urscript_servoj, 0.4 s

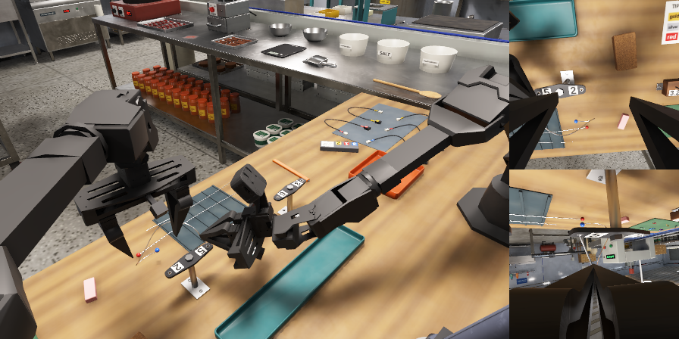R joints 71 41 74 -95 33 111, 378 131 118, 76 57 -32, -59 81 4, 0. L joints 40 3 91 -2 86 38, 349 232 201, 2 2 -100, 5 100 2, 66. Camera -33 340 559, 65 -52 -56, -64 -76 -4
servoj([1.2452, 0.7196, 1.2996, -1.6570, 0.5690, 1.9371]) # right
rq_move(255) # right
servoj([0.7061, 0.0528, 1.5840, -0.0313, 1.5047, 0.6587]) # left
rq_move(0) # left

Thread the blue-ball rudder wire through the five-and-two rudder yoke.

servoj([1.2428, 0.7285, 1.2977, -1.6716, 0.5689, 1.9523]) # right
